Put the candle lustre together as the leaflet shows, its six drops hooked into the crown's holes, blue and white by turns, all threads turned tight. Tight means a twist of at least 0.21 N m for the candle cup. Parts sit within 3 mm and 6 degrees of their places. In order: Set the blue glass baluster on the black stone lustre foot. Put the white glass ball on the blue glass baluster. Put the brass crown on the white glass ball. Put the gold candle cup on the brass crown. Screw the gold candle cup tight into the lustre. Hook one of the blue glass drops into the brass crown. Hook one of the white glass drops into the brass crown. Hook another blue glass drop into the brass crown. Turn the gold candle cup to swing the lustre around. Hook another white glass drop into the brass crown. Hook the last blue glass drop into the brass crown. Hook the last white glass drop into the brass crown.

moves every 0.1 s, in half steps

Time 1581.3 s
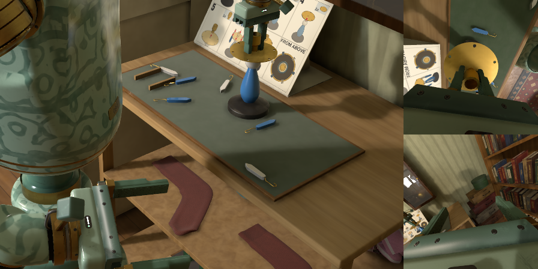C535 R498645409595507531529525408110e376632409 L537689621500600499420500440029e491582642

L500502500500500500515
hold
hold
L498500500
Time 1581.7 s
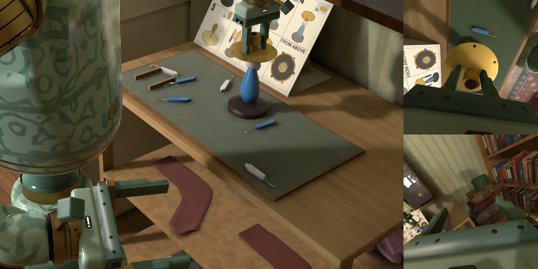C535 R498645409595507531529525408110e376632409 L537689621500600499420500440044e492582642

L498500500500500500460
L500500500500500500460
L500500500500500500467
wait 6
L500502500
hold
hold
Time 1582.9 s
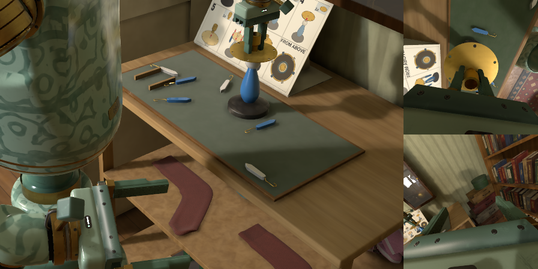C535 R498645409595507531529525408110e376632409 L537689621500600499420500440029e492582642

L500502500500500500515
hold
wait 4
L498500500
hold
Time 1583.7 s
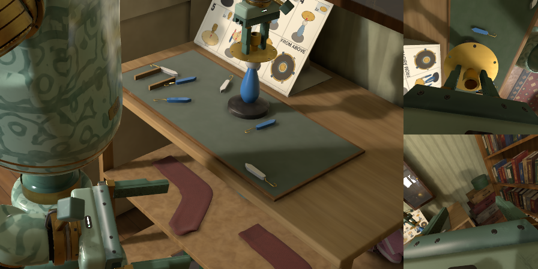C535 R498645409595507531529525408110e376633409 L537689621500600499420500440044e492582642

hold
hold
L500500502498500500460
L500500502498500500460
L500500500500500500471
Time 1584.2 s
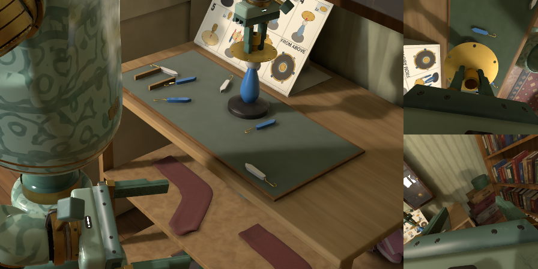C535 R498645409595507531529525408110e376632409 L537689621500600499420499440029e491582642

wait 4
L500502500
hold
hold
L500502500500500500515
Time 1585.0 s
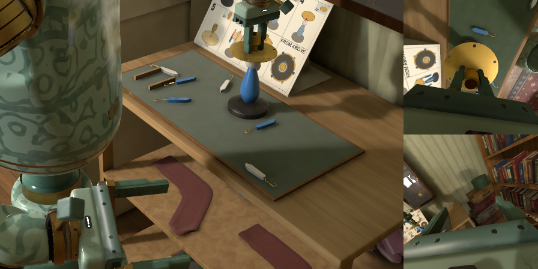C535 R498645409595507531529525408110e376632409 L537689621500600499420499440029e491582642

hold
hold
hold
L498500500500500500460
L498500500500500500460
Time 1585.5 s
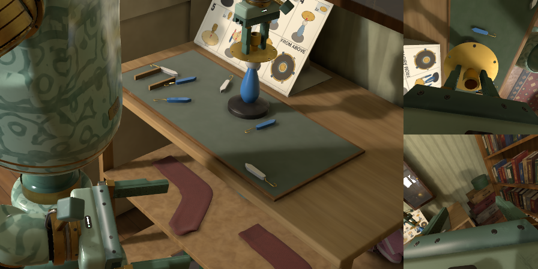C535 R498645409595507531529525408110e376632409 L537689621500600499420500440033e491582642

L500502500500500500467
hold
hold
hold
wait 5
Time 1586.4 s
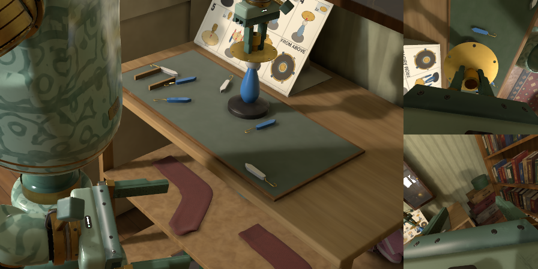C535 R498645409595507531529525408110e376632409 L537689621500600499420500440029e492582642

L500502500500500500515
hold
hold
hold
L500500500498500498460
